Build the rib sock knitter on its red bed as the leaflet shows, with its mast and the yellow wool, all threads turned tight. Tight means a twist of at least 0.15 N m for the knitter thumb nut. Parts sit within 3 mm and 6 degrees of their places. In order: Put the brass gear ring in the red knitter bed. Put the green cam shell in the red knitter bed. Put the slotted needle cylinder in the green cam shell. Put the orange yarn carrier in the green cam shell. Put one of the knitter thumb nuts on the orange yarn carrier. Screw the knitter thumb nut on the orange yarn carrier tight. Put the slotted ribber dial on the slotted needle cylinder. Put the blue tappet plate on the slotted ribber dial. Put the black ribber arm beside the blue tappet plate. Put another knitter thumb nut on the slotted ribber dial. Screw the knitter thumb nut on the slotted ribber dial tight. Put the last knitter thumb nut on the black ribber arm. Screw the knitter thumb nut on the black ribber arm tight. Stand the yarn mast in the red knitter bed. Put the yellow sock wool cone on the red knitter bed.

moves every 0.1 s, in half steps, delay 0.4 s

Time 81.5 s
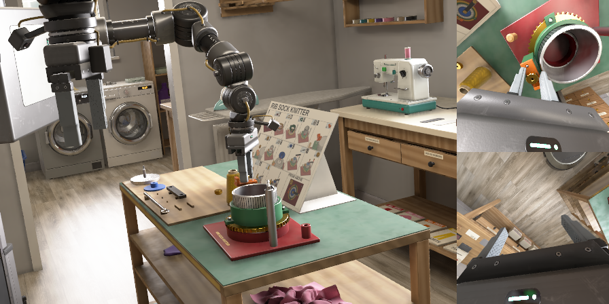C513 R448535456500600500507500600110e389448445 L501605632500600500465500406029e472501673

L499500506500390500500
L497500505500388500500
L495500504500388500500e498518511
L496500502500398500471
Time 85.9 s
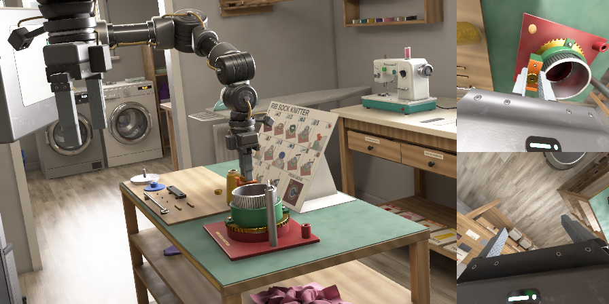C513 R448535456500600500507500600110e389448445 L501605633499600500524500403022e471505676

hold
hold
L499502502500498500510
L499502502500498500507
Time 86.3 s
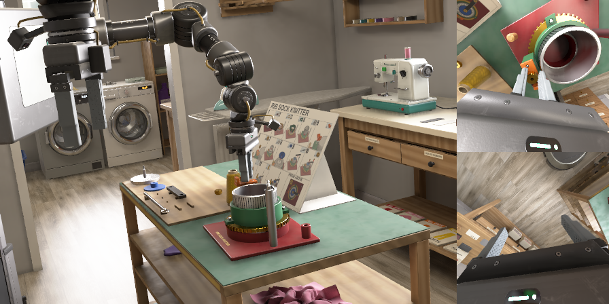C513 R448535455500600500507500600110e389448445 L501605632500600500465500406022e472501673

hold
hold
L500498500501492498500
L502498501501456498500
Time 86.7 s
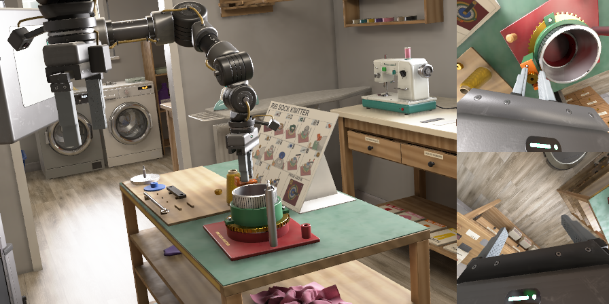C513 R448535455500600500507500600110e389448445 L501605632500600500464500407024e472501673

L501498503500416500500
L500498507499392502500e497520517
L499500509500390500500
L499500506500390500500
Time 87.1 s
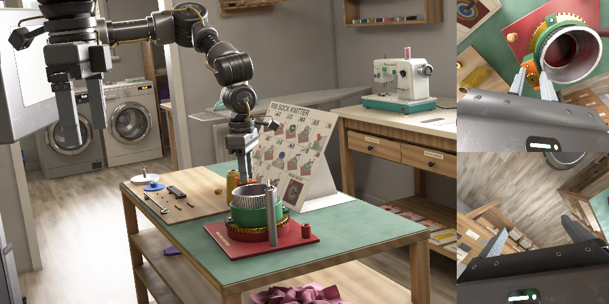C513 R448535456500600500507500600110e389448445 L501605632500600501469501405029e472501673

L495502504500390500500
L495498504500388500500e497518512
L495500504500396500471
L498500503500432500500
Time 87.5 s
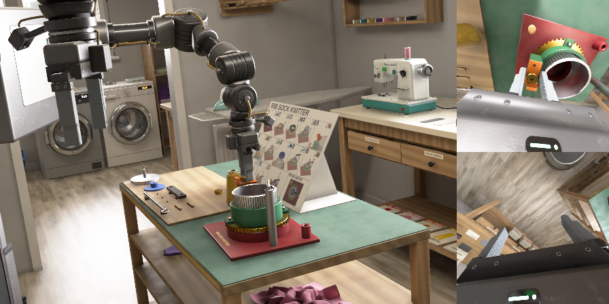C513 R448535456500600500507500600110e389448445 L501605633500600500540500409029e471505676

hold
L501500498500496500500
L501500498500508500500
L502502497500544500500
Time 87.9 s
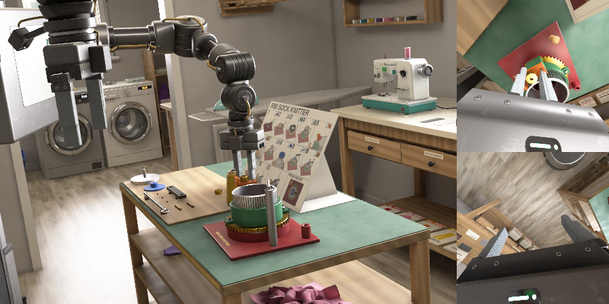C513 R448535455500600500507500600110e389448445 L501605634500600500592500460023e470509679

L505502496500584500500
L503502495500606500500
L503502495500610500500e508478484
L501502494500612500500
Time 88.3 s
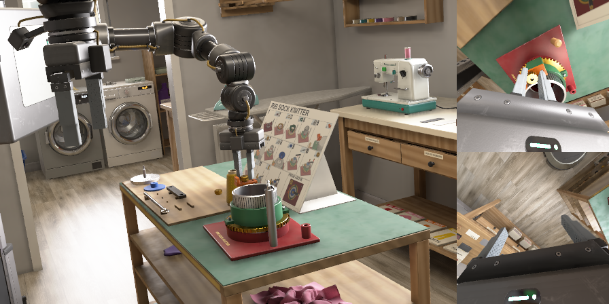C513 R448535456500600500507500600110e389448445 L501605634500600500592500461022e470510679

L501502494500612500500
L499502495500612500500e505472480
L498502496500602500510
L497502498500566500507
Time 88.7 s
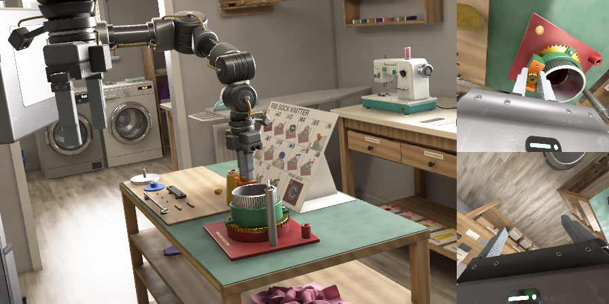C513 R448535456500600500507500600110e389448445 L502605633500600500542500409022e471506677

L498502499500526500500
hold
L502498501500494500500
L501498503500456500500
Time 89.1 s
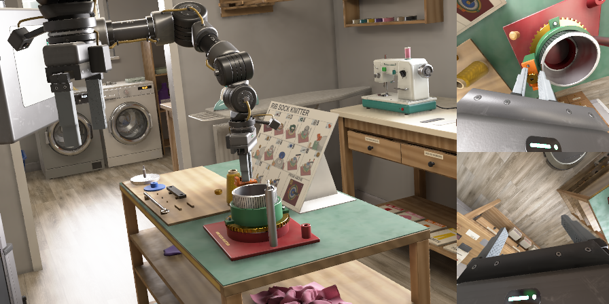C513 R448535455500600500507500600110e389448445 L501605632499600500469500405029e472501673

L500498504500416500500
L500500507500394500500
L499500506500390500500
L499500506500388500500
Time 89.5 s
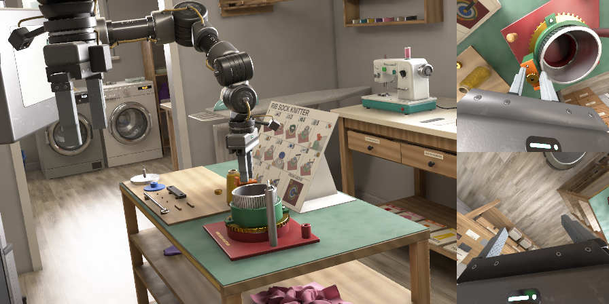C513 R448535456500600500507500600110e389448445 L501605632499600500469500405029e472500672

L497500505500388500500e497518512
L497500505500390500500
L495500501500398500471
L496500502500434500500
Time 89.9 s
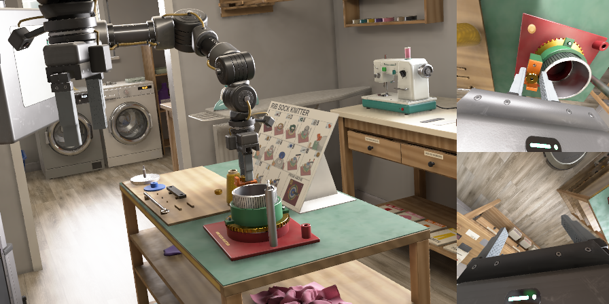C513 R448535456500600500507500600110e389448445 L501605633500600500541500409029e471505676

L499500502502474501500
hold
L501500498500508500500
L502500497500544500500
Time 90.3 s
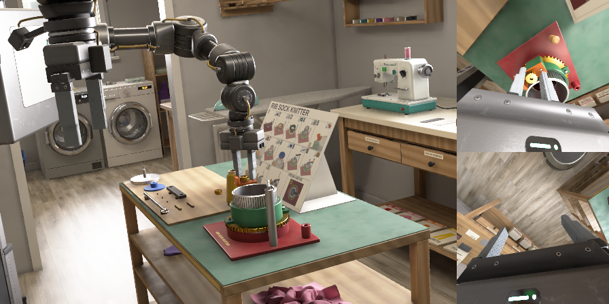C513 R448535455500600500507500600110e389448445 L501605634500600499592500460029e470509679

L503502495500584500500
L503502495500606500500e508478484
L503502495500612500500
L501502494500612500500
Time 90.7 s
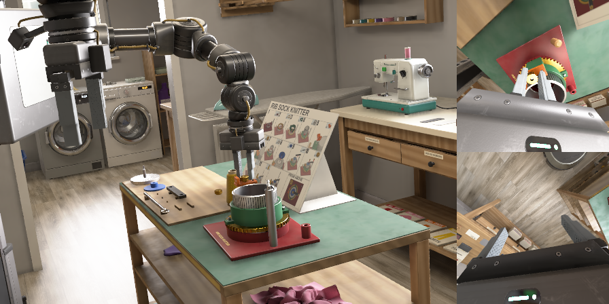C513 R448535456500600500507500600110e389448445 L501605634500600500592500461022e470510679

L501502494500612500500
L499502495500610500500e505476484
L498502496500602500510
L497502498500568500507
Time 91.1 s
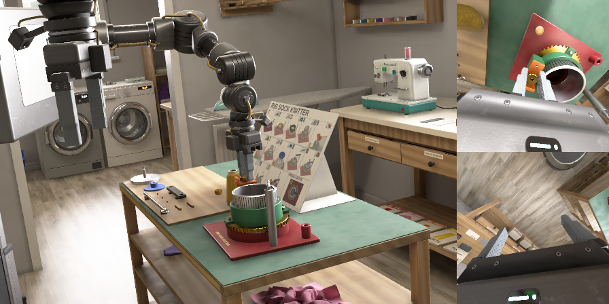C513 R448535456500600500507500600110e389448445 L502605633500600500542500409022e471506676

L497502501500528500500
L502498501
L502498501500492500500
L501498503500456500500
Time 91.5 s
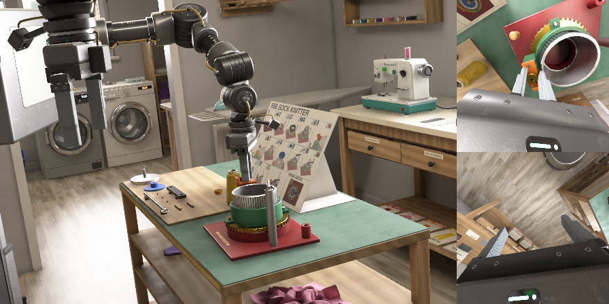C513 R448535455500600500507500600110e388448445 L501605632500600500470500405030e472501673

L500498504500416500500
L500498507500394500500e498516515
L499500506500390500500
L500500504500390500500
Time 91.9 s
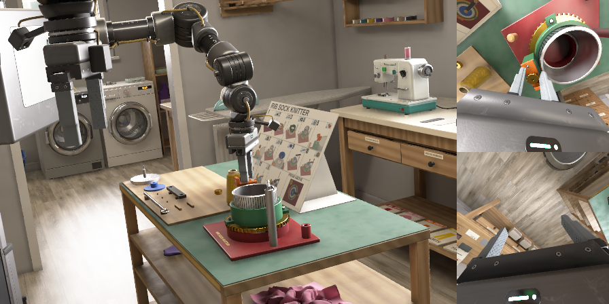C513 R448535456500600500507500600110e388448445 L501605632500600500469500405029e472501673

L495502504500390500500
L497500505500388500500
L495500504500396500471
L498500503500432500500
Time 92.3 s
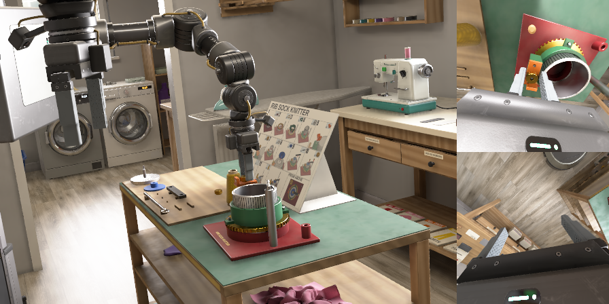C513 R448535456500600500507500600110e389448445 L501605633500600500540500409029e471504676

L498500499500474500500
L501500498500496500500
L500500496500508500500
L502502497500544500500e506486490
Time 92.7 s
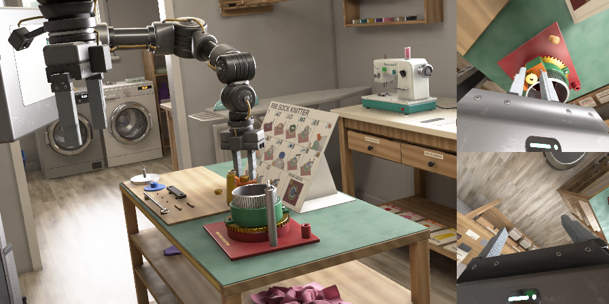C513 R448535456500600500507500600110e389448445 L501605634500600500592500460028e470510679

L503502495500584500500
L504502493500608500500
L502502492500612500500
L501502494500612500500
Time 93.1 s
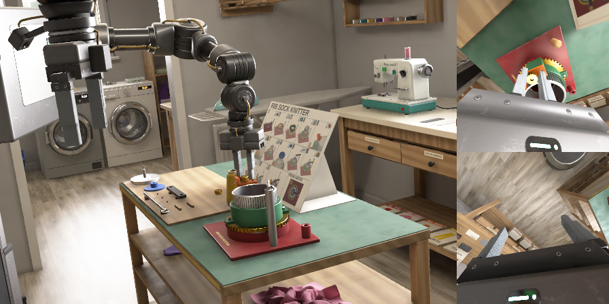C513 R448535456500600500507500600110e389448445 L501605634500600500592500461022e470510679

L501502494500612500500e508474484
L499502495500612500500
L498502496500606500500
L498502499500568500500
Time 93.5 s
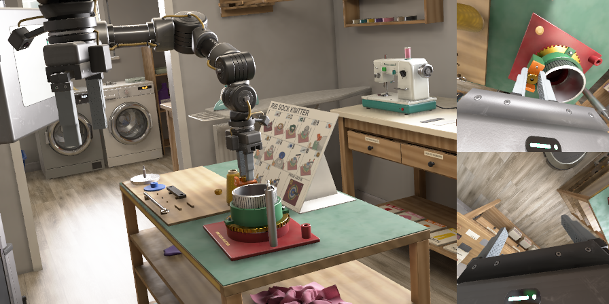C513 R448535456500600500507500600110e389448445 L502605633500600500542500409022e471506677

hold
hold
L498502503502500501500
hold
